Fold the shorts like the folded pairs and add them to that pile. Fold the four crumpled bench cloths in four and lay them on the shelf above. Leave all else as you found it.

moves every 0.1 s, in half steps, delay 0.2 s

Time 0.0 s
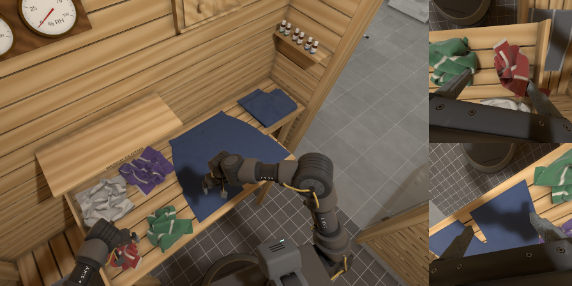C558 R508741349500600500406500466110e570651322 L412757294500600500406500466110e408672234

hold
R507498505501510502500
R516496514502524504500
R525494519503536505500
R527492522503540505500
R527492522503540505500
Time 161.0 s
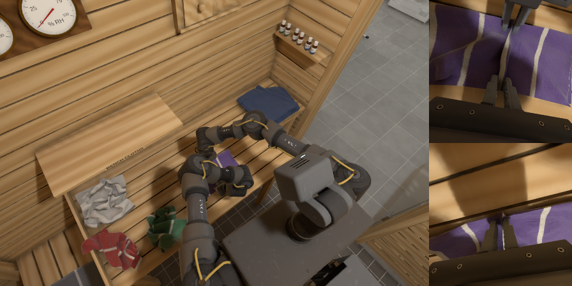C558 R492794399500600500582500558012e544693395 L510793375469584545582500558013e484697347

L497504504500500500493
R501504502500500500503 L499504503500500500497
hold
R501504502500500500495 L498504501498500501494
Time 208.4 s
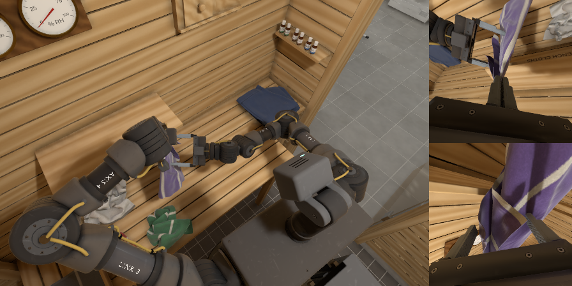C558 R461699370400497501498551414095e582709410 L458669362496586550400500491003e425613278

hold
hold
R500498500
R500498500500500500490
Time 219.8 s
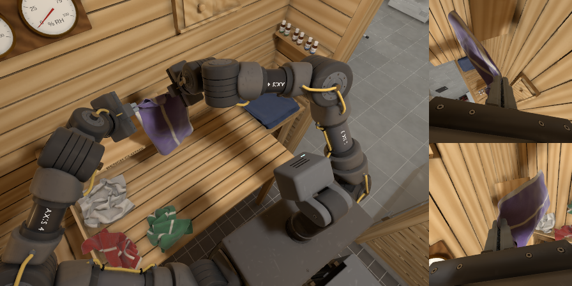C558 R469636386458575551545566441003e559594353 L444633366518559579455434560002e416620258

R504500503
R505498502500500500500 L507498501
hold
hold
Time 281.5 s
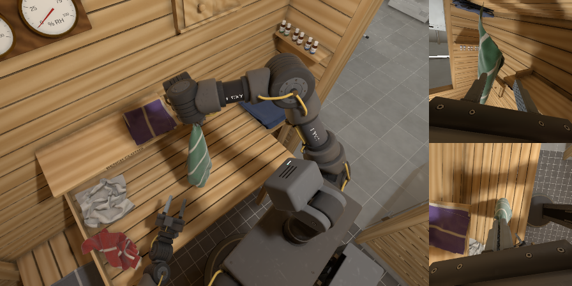C558 R486667378514597522584500445002e542595355 L464750341525486596403500526051e429730221

hold
hold
R503498501
hold
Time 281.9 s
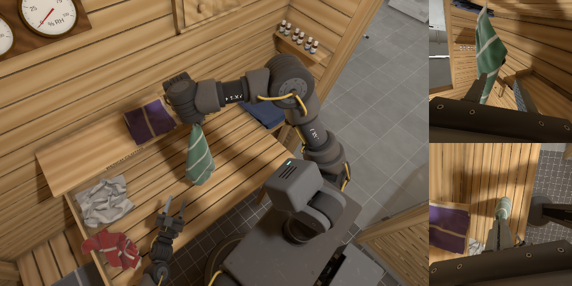C558 R486667378514597522584500445002e541595355 L464750341526486596403500526051e429730221

hold
hold
hold
hold
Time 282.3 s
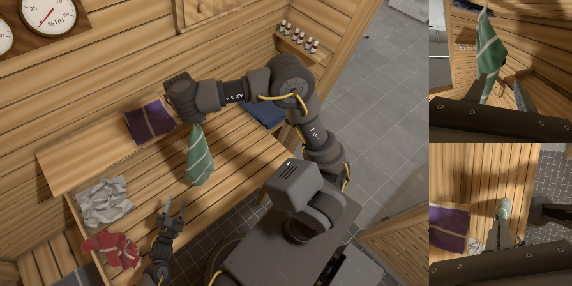C558 R486667378514597522584500446002e542595355 L464750341526486596403500526051e429730221

hold
hold
hold
hold
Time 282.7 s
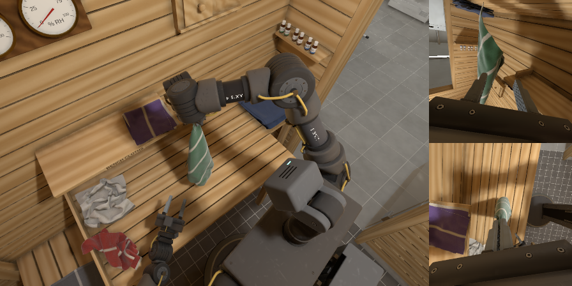C558 R486667378514597522584500446002e542595355 L464750341526486596403500526051e429730221

hold
hold
hold
hold
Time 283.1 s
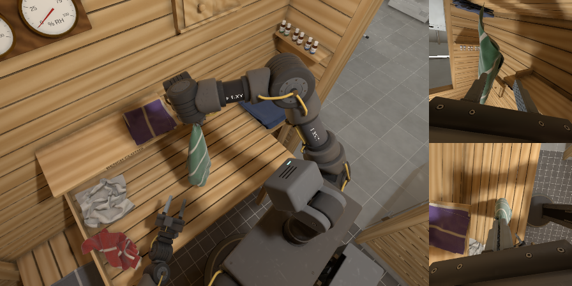C558 R486667378514597522584500446002e542595355 L464750341526486596403500526051e429730221

L502496521507502505495
L503492541513506509491e499514547
R501500502 L502490553519506511500e501518560
L500490554520506512488
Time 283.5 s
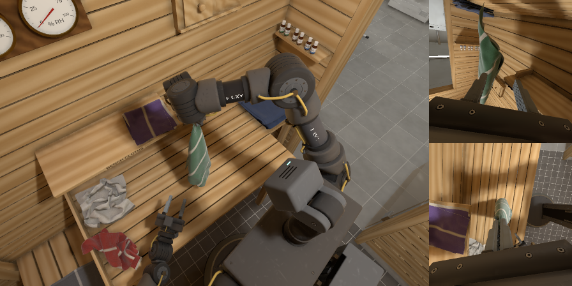C558 R486667378514597522584500446002e542595355 L464750342526485595404499526051e429730222

L502492553520506512500
L504490552520508512497
L503492550519508511500
L504490552519506511496
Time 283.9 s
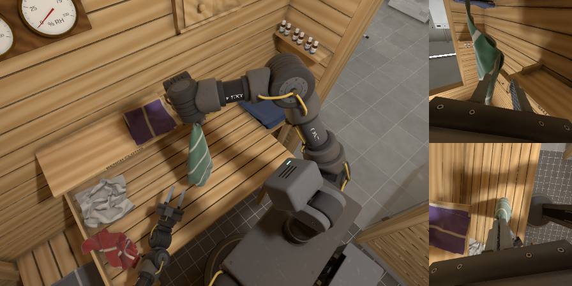C558 R486667378514597522584500446002e542595355 L465748353532475591405487530039e430734234

L502492553519506511500
L502492548517506512500
L502496530511504508500
hold
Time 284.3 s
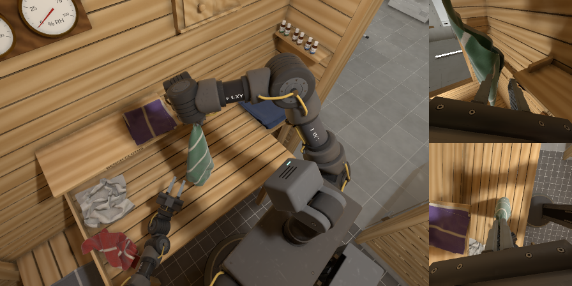C558 R486667378514597522584500446002e542595355 L465746363539465585408476532032e433737246

hold
L499498498
hold
hold
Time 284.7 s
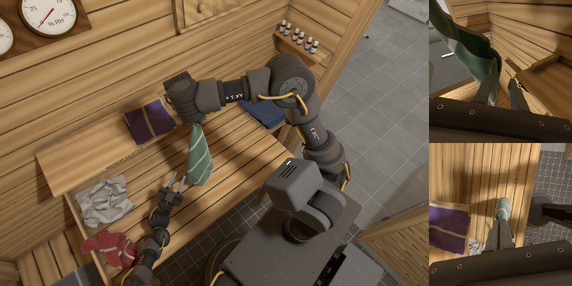C558 R486667378514597522584500446002e542595355 L466746367542463583410472532032e434738251

hold
hold
hold
hold
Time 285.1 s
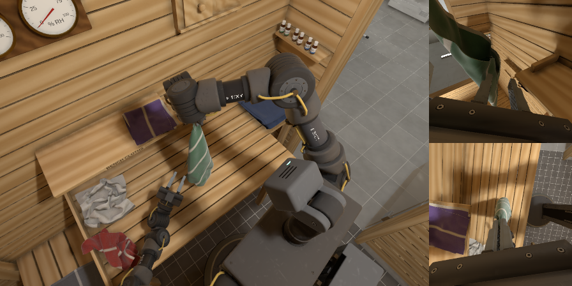C558 R486667378514597522584500446002e542595355 L466745367541463583410472532032e434738251

hold
hold
hold
L499500512
L499500525
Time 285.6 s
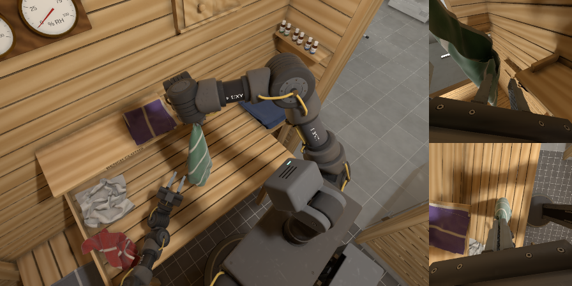C558 R486667378514597522584500446002e542595355 L466745367541463583410472532032e434738251

L501496533
L505496531
L505494529
L509490527
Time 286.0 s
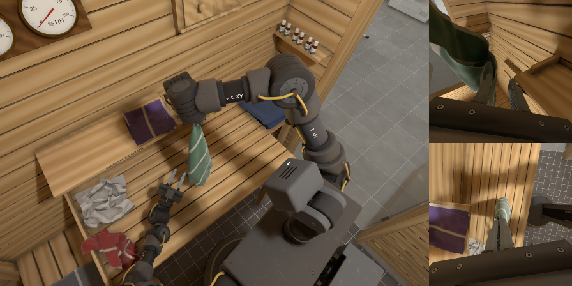C558 R486667378514597522584500446002e542595355 L466745372541463583410472532032e435739255

L511486526
L514484524
L515482521
L515482517
